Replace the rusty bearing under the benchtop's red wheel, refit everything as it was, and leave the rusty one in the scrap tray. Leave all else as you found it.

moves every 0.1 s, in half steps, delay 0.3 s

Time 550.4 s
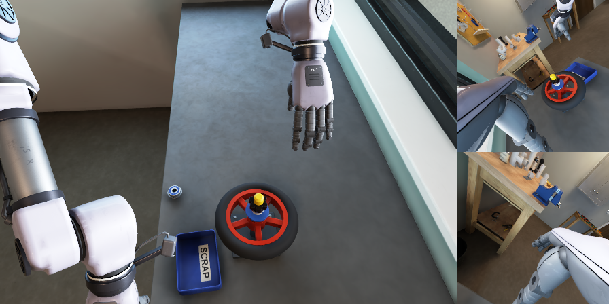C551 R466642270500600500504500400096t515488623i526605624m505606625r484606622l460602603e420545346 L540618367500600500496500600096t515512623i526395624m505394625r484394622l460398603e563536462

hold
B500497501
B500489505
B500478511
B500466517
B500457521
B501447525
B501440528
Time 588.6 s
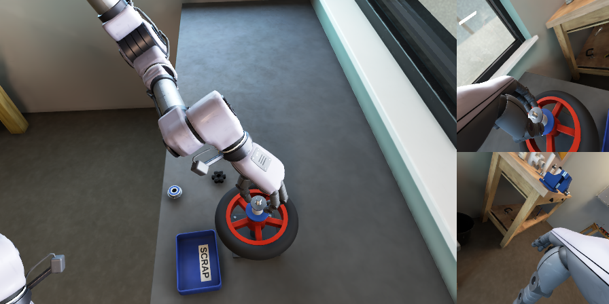C551 R423663268500600500533500406096t515488623i526605624m505606625r484606622l460602603e358566327 L519640333500600500410500543029t516476624i522432625m505432625r489460561l473462556e453598413

L485482529
L471512554
L460534574
L454548585
L454552587
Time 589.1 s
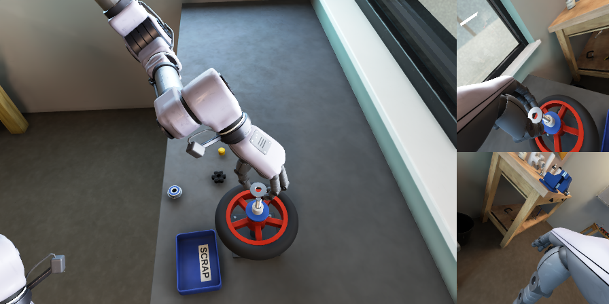C551 R423663268500600500533500406096t515488623i526605624m505606625r484606622l460602603e358566327 L517631337500600500410500543029t515476624i522432625m505432625r489459560l473462555e456596422

L456552585
L456554587
L454558585
L457562582
L463572567
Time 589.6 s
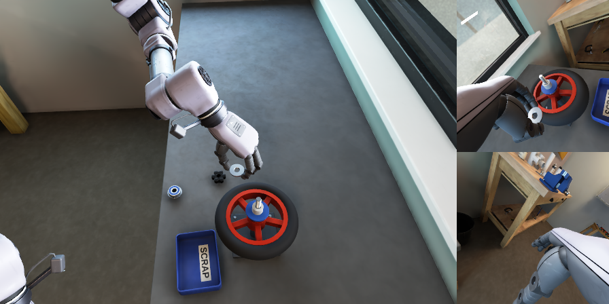C551 R423663268500600500533500406096t515488623i526605624m505606625r484606622l460602603e358566327 L506641356500600500410500543029t515476624i522432625m505432625r489459560l473462555e453594443

L471578554
L481570534
L493548515
L498524502
L500510500
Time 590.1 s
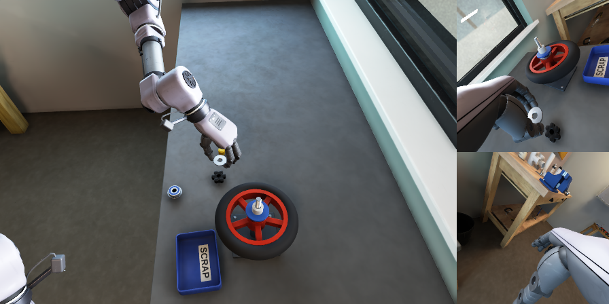C551 R423663268500600500533500406096t515488623i526605624m505606625r484606622l460602603e358566327 L496659375500600500410500543029t515476624i522432625m505432625r489459560l473462555e443591459

hold
hold
hold
L500514498
L500530498500500498500
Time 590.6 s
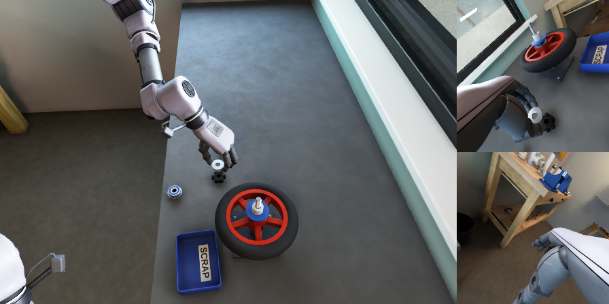C551 R423663268500600500533500406096t515488623i526605624m505606625r484606622l460602603e358566327 L495666377500600500410500543029t515476624i522432625m505432625r489459560l473462555e439593459

L500548498497500496500
L500554498t500496500i500502500
L498544500t500499500i500501500m500501500
L500524500t500501500i500499500m500499500
hold
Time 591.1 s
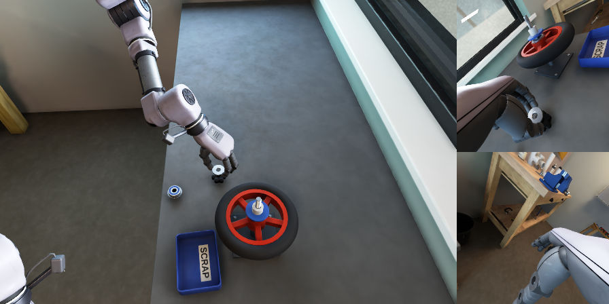C551 R423663268500600500533500406096t515488623i526605624m505606625r484606622l460602603e358566327 L495673377501600499410501543029t515476624i522432625m505432625r489459560l473462555e436596456

L498506502500500500500i500499500
Lt500501500i500498500m500498501
Lt500503500i500496500m500495501
Lt500507500i501492500m500490501r500500502l500500501
Lt500508500i501489500m500486500r500501504l500500503
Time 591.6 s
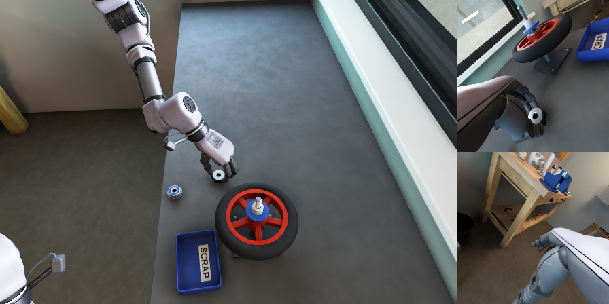C551 R423663268500600500533500406096t515488623i526605624m505606625r484606622l460602603e358566327 L495677376502600498410502543032t515478625i522431625m505432625r489459560l473462555e434598453

L500490500t500505500r500501504l500500504
L502472500i500497500m500497500r500500503
L504446499m500502500r500500502
L506422497
L518408485l500501501
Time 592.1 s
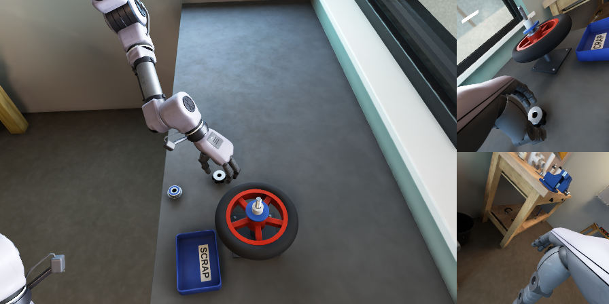C551 R423663268500600500533500406096t515488623i526605624m505606625r484606622l460602603e358566327 L495675376501600498410502543053t515486625i524419625m505417625r489460564l473462558e435597454

L533406470t500499500i500501500
L551420455t500495500i500504500m500504500
L563430444502500502500i500505500m500505500
L569444439t500500499i500501500m500502500
L572448437t500496499i500502500m500502499r500500499l500499499
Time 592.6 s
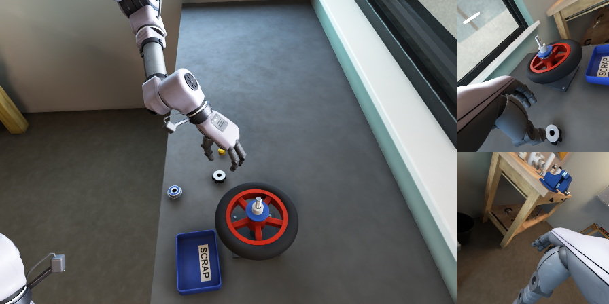C551 R423663268500600500533500406096t515488623i526605624m505606625r484606622l460602603e358566327 L500656372502600498410502543051t515486625i523420625m505420625r489460566l473463560e444591459

L570456437t500499500m500502500r500500501l500499500
L569458431500500500500t500497500m500502500r500499500l500500499
L552470426t500497500i500502500m500502500r500499498l500500498
L530484426500500500500t500501500i500501500m500499500r500500501l500501500
L502502429t500501500m500499500r500501501l500500501
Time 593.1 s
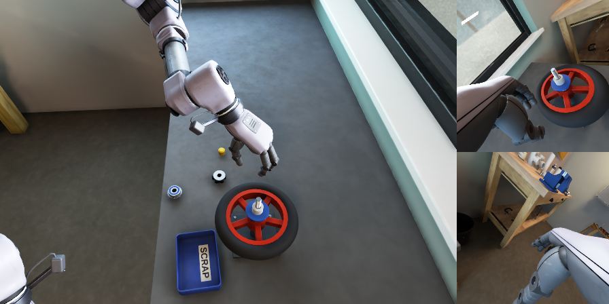C551 R423663268500600500533500406096t515488623i526605624m505606625r484606622l460602603e358566327 L518642357500600499410501543041t515481624i523425625m505425625r489460566l473462559e460589445

L484514432m500499500
L475524439
L475526449
L484526468t500496500i500504500m500504500
L491526485t500493500i499507500m500507500
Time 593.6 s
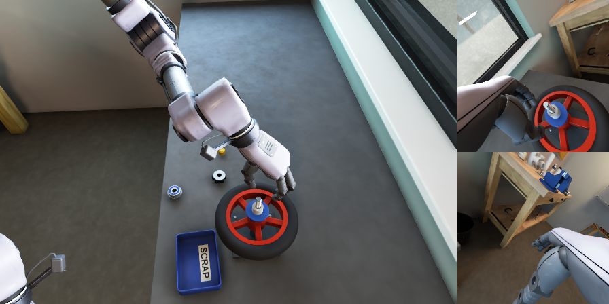C551 R423663268500600500533500406096t515488623i526605624m505606625r484606622l460602603e358566327 L521641338500600499410500543040t515481624i523426625m505425625r489460566l473462559e458595422

L497520496t500490500i499510500m500510500
L500510500500500500500t500490500i499511500m500511500
Lt500490500i499511500m500511500
Lt500503500i500505500m500505500
Lt500498499i500502499m500500499
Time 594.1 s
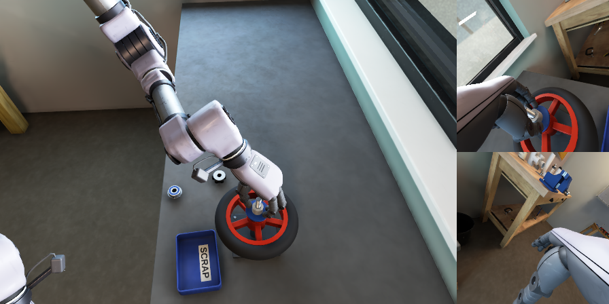C551 R423663268500600500533500406096t515488623i526605624m505606625r484606622l460602603e358566327 L518647333500600500410500543021t515472624i522436625m505435625r489460566l473462559e451599412

Lt501494498m500500498r500499498l500500498
Lm500500499r500500497
L500490500i500503499m500502500r500500497l500500497
L500478500r500500497
L500466500t500495499l500499498
